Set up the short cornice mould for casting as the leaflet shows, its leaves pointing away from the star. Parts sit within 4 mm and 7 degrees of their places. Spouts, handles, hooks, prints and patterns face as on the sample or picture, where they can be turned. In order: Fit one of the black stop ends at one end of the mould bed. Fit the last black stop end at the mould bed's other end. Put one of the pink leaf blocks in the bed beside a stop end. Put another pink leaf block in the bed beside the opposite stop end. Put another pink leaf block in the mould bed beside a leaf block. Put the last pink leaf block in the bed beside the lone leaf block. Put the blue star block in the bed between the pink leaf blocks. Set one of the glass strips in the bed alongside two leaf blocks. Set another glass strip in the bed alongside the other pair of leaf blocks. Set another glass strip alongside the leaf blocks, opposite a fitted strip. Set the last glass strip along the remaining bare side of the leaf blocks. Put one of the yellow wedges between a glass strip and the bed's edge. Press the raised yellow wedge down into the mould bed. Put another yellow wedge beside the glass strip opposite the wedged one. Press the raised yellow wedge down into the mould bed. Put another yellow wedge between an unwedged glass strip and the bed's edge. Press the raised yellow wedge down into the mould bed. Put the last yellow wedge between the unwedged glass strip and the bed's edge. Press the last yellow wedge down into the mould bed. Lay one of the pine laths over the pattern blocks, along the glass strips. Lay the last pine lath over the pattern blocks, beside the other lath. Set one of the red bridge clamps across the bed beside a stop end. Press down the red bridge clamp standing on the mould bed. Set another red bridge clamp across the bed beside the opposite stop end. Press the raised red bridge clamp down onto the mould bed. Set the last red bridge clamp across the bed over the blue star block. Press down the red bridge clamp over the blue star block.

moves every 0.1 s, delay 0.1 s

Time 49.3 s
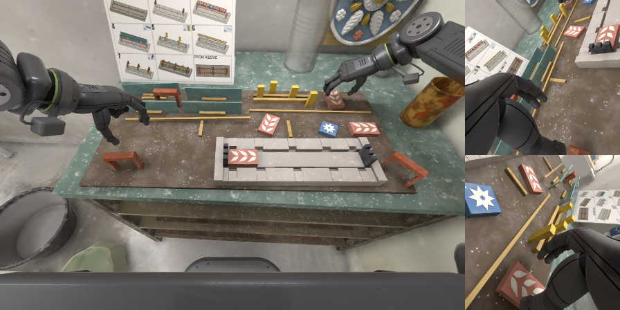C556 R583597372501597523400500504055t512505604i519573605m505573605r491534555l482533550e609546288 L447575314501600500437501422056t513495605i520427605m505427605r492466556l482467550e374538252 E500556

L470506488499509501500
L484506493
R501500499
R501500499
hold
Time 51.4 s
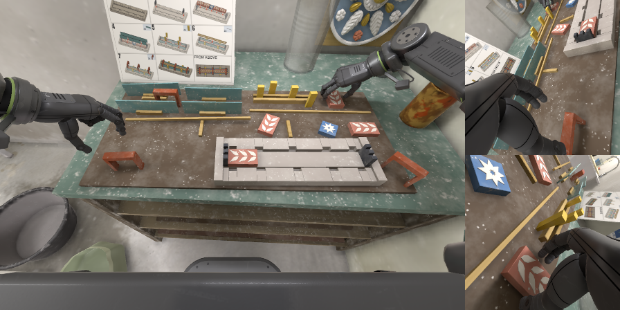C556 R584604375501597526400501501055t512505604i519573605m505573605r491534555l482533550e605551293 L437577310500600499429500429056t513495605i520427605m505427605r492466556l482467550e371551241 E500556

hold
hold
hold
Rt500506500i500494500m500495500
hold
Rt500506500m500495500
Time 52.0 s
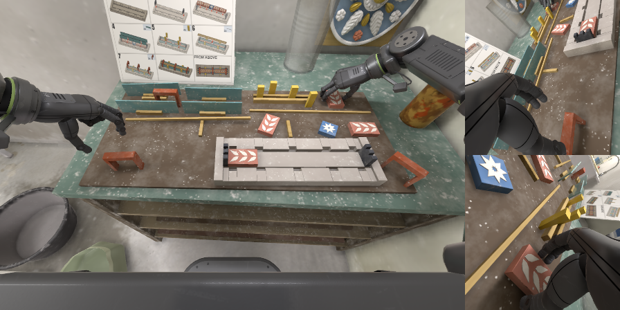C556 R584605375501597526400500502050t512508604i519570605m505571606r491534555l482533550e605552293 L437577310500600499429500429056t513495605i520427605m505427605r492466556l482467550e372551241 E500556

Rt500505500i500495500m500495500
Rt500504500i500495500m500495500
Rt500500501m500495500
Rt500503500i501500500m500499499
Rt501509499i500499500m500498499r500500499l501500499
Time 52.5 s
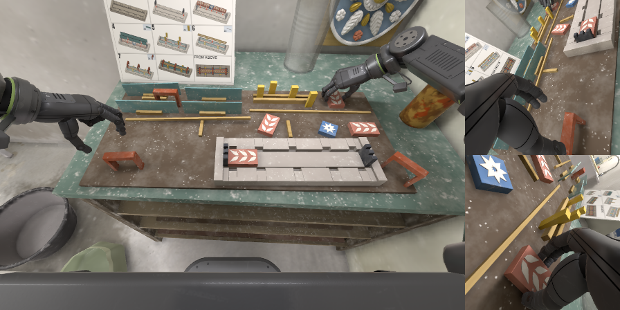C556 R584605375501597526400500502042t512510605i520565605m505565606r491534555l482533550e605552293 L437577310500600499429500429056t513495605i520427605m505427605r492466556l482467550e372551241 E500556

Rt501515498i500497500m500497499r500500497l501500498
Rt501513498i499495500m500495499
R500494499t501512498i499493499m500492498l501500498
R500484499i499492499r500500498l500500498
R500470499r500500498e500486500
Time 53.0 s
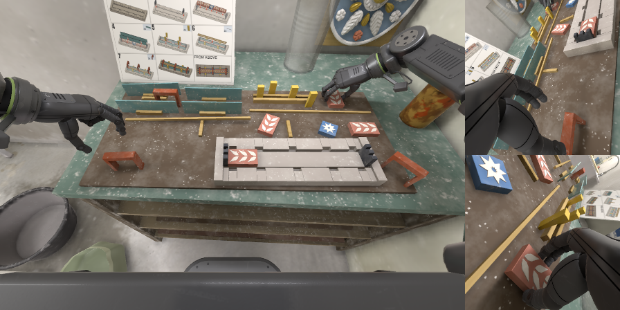C556 R584604375501597526400500502040t513513604i520566605m506566605r491534553l483533547e605552293 L437577310500600499429500429056t513495605i520427605m505427605r492466556l482467550e371551241 E500556

R499455499t501513498i500493499r500500498l500500498e499477501
R500451499
R500456499i500494499m500494499r500500498l500501498
R500469499
hold
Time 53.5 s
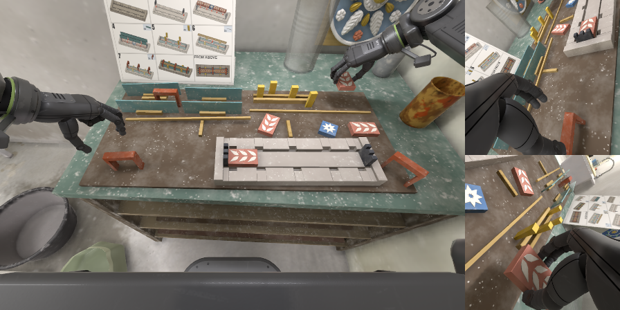C556 R584586375501597526400500502040t513513604i520565605m506565605r492534550l482534545e605543292 L437577310500600499429500429056t513495605i520427605m505427605r492466556l482467550e372551241 E500556

R500494499r500501498l500501499
hold
hold
B499500500
B491504500
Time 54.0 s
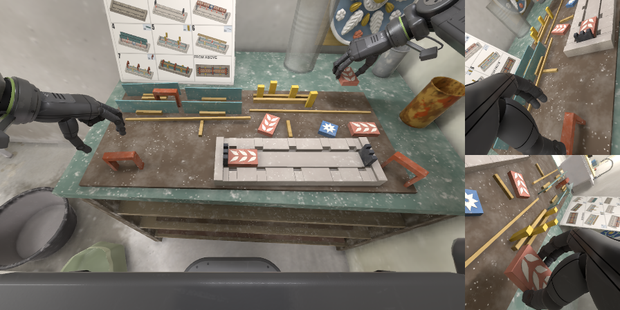C556 R584584375501597526400500502040t513513604i520565605m506565605r492535548l482535543e605542292 L437577310500600499429500429056t513495605i520427605m505427605r492466556l482467550e371551241 E500556

B478511500
B465517500
B458519500
B460518500
B469514499
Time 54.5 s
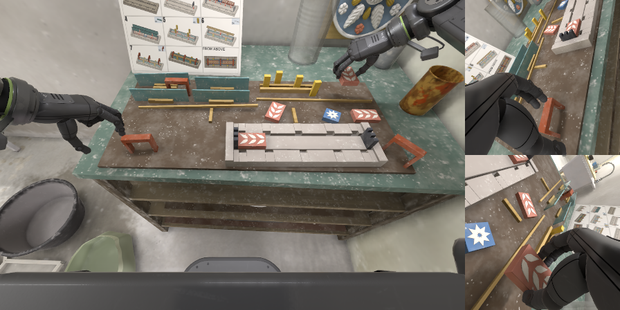C556 R584583374501597526400501502040t513513604i520565605m506565605r492535548l482535543e607542295 L437576310500600500429500429056t513495605i520427605m505427605r492466556l482467550e373551244 E500556

B484508500
hold
hold
hold
hold
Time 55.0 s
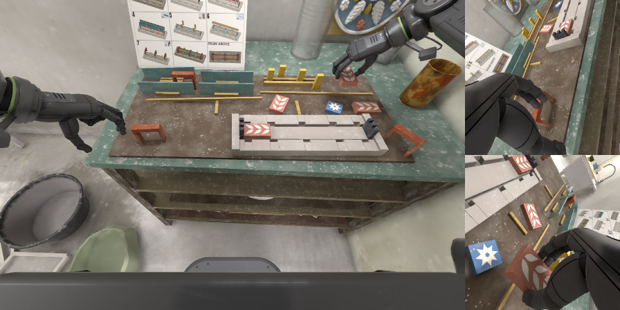C557 R584585375501597525400500502040t513513604i520565605m506565605r492535548l482535543e604542292 L437577311500600499429499429056t513495605i520427605m505427605r492466556l482467550e371550241 E500556

hold
hold
hold
R500500494500507500500 L500500511
R499500487500514500500 L499499522
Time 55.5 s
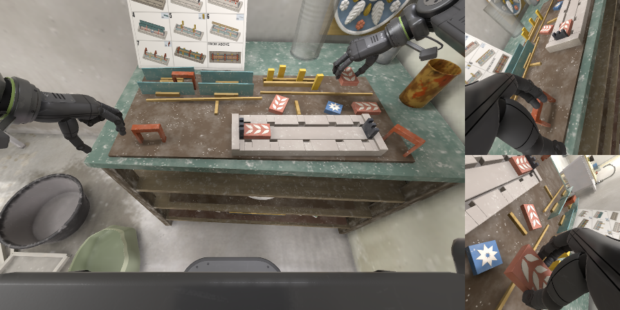C556 R584584375501597526400500502040t513513604i520565605m506565605r492535548l482535543e605542292 L437577311500600499429500429056t513495605i520427605m505427605r492466556l482467550e372551241 E500556

R499500481500520500500 L499499528
R498501480500521500500 L499499527
R498500480500522501500 L500499519
R497500480500522501500
R497500480500522501500e516493474
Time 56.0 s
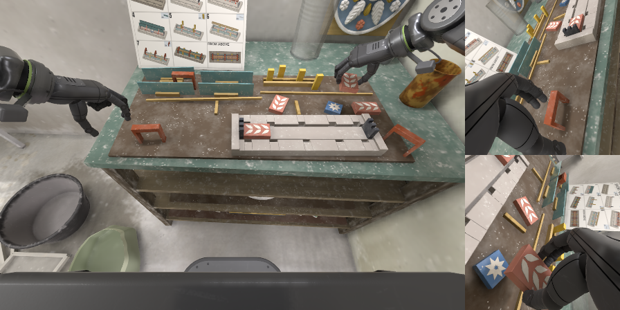C556 R584585367509597524405501532040t513513604i520565605m506565605r492535548l482535543e615540280 L436577321500600499429499429056t513495605i520427605m505427605r492466556l482467550e373543248 E500556

R497500480500522500500 L500499499501500500500
R498500480500522500500
R498501480500522500500
R498501480500522501500
R497501480500522501500
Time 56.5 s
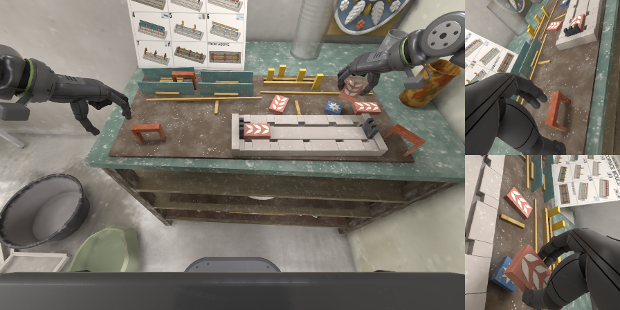C556 R583585359517597520421501562040t513513604i520565605m506565605r492535548l482535543e622538269 L436576322500600500429500429056t513495605i520427605m505427605r492466556l482467550e373543249 E500556

R497500480500522501500
R498500481500522500500
R498500481500523500500
R498501481500523500500
R498501481500523500500e502498494
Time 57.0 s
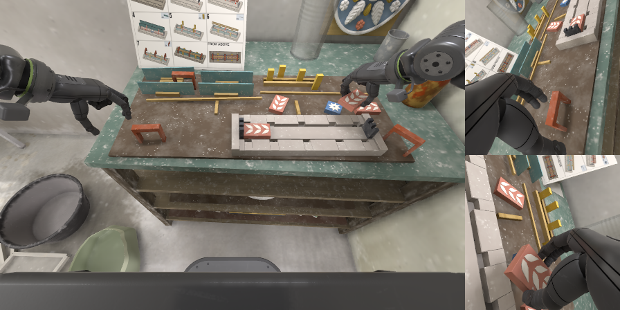C556 R582586351522597514444500583040t513513604i520565605m506565605r492535548l482535543e625539262 L436576322500600500429500429056t513495605i520427605m505427605r492466556l482467550e373543249 E500556

R498501481500522500500e501497496
R498502481500522500500
R498504481500522500500
R498507481500523500500
R498511482500522500500
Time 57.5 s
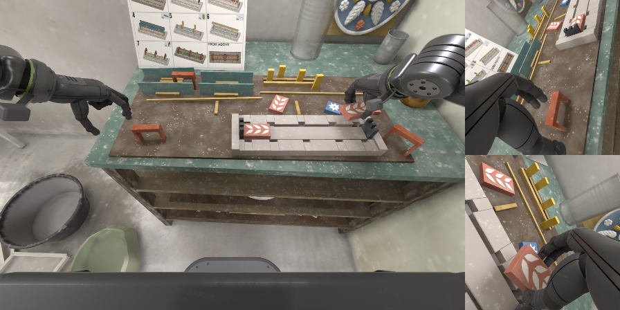C556 R582587342525597506478500598040t513513604i520565605m506565605r492535548l482535543e626539260 L436577322500600500429500429056t513495605i520427605m505427605r492466556l482467550e373543249 E500556

R499516485500518500500
R499519489500513500500
R499515493
hold
R500501498500501500500
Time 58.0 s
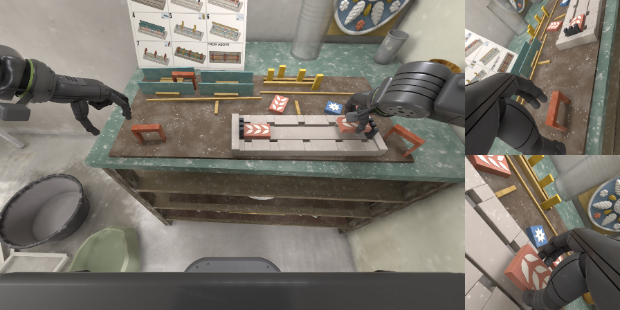C556 R581594337526597500500500600040t513513604i520565605m506565605r492535548l482535543e625540262 L436577322500600500429500429056t513495605i520427605m505427605r492466556l482467550e373543249 E500556

hold
R500499499
R501500499
R504503499499501501500
R507506499
R506510499
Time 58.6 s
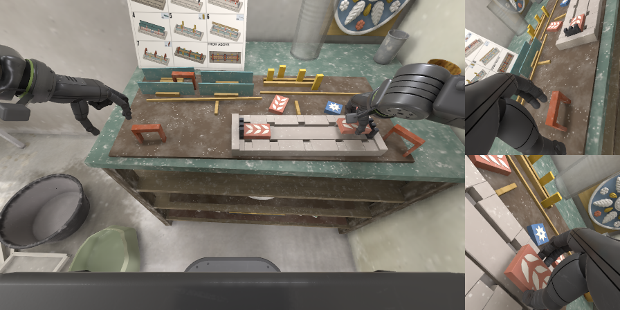C556 R581595337526597500501500600040t513513604i520565605m506565605r492535548l482535543e625540262 L436577322500600500429500429056t513495605i520427605m505427605r492466556l482467550e373543249 E500556

R504513499
R502511500
R502507500
R501503499
R501501499
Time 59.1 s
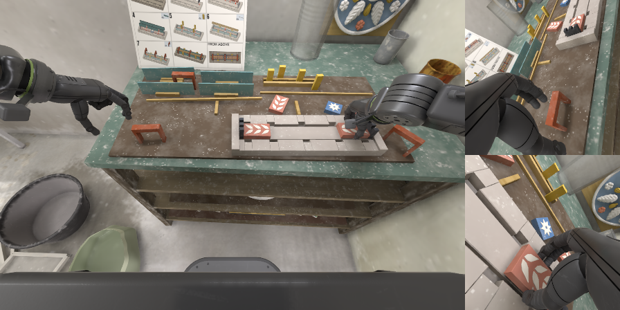C556 R583599337525597499501501600040t513513604i520565605m506565605r492535548l482535543e626542261 L436577322500600500429500429056t513495605i520427605m505427605r492466556l482467550e373543249 E500556

hold
hold
Rt501507500i499497500m500497500
R500501499t499500500i499500500m500500501
Rt500499500i500501500m500501500
Rt500499500i500502500m500502500
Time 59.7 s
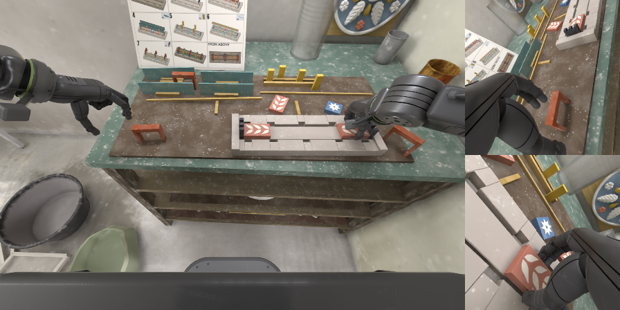C556 R583600337525597499501501600041t512512605i520565605m506566606r492535548l482535543e626542261 L437577322500600500429500429056t513495605i520427605m505427605r492466556l482467550e373543249 E500556

Rt501498500i501503500m500503499
R500499500t501497500i501504500m500503500
R500490500t501493500i500509500m500506500r500500502l500500501
R502480501i500511500r500499505l501498503e500492497
R508470509500501503500t500497500l501498504
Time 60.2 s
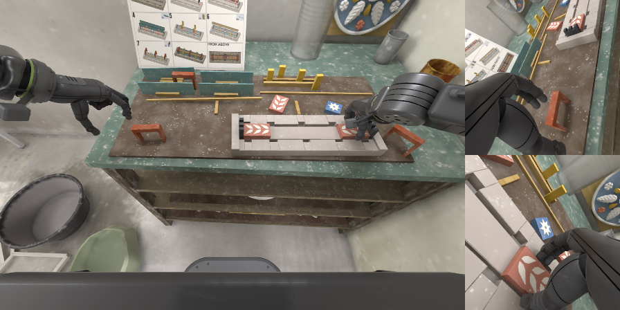C556 R583598337525597499501501600052t513507605i520570605m506571606r492535549l482535544e626542261 L436577322500600500429500429056t513495605i520427605m505427605r492466556l482467550e373543249 E500556

R517467519500501505500i500501500l500499502
R527475531501501509500m499500500r500500502l500500501
R535486540501501511500r500500502l500499502
R540496545501501512500i500499500
R540503545501501512500r500500502l500500501
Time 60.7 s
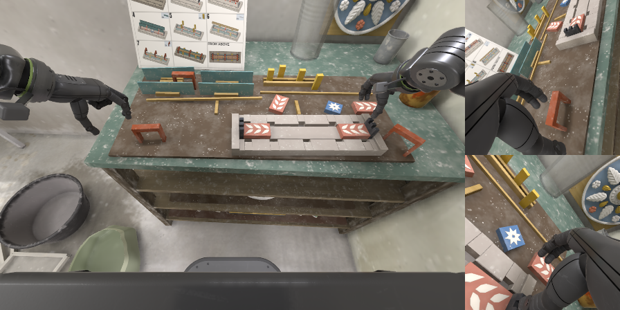C556 R591588346516599499502501600056t513505605i520574605m505573606r492534553l482533547e626539260 L436576322500600500429500429056t513495605i520427605m505427605r492466556l482467550e373543249 E500556

R536513541502501510500l500500501
R530523533502501508500
R520528521502501505500l501500501e494504515
R511527511501501503500
R504519504l500501501
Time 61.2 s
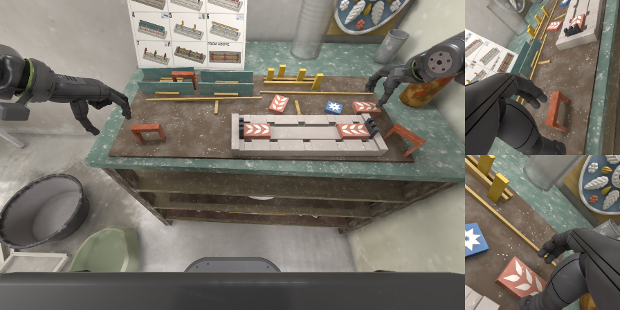C556 R606596363500600499504501600056t513505605i520574605m505573606r492534555l482532549e623540268 L436576322500600500429500429056t513495605i520427605m505427605r492466556l482467550e373543249 E500556

hold
hold
hold
hold
R500505498501500500500
R500511498
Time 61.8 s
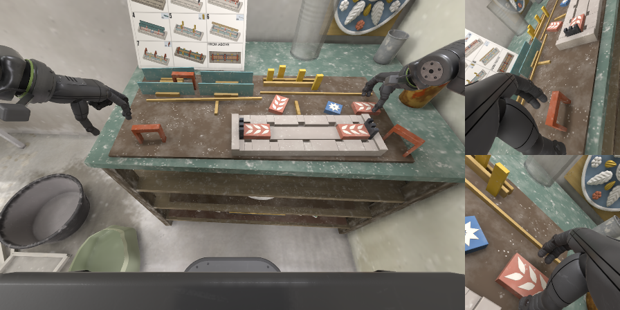C556 R606599364500600500504500600056t513505605i520574605m505573606r492534555l482533550e622541269 L436577322500600500429500429056t513495605i520427605m505427605r492466556l482467550e373543249 E500556

R500514498
R500513499
R500509499
hold
hold
